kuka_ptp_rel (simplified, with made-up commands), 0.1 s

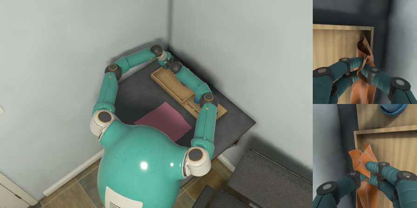R joints 108 18 -81 55 -118 81 91, 665 11 103, 45 -22 -87, -77 39 -50, 0, tips 0 -3 144, 12 9 144, -12 8 146. L joints 97 46 -74 58 -95 54 8, 741 166 102, 45 -22 -86, 78 -38 50, 0, tips 0 1 144, 12 -11 145, -12 -9 147. Torso joints 433. Base. Camera -445 -296 1550, 50 24 -83, 41 -91 -2

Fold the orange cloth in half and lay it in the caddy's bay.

R: PTP_REL {A1 -0.52, A2 -0.36, A3 0.57, A4 -0.07, A5 1.19, A6 0.28, A7 -0.23}
L: PTP_REL {A1 -0.26, A2 0.47, A3 -0.47, A4 0.78, A5 0.23, A6 1.30, A7 0.19}
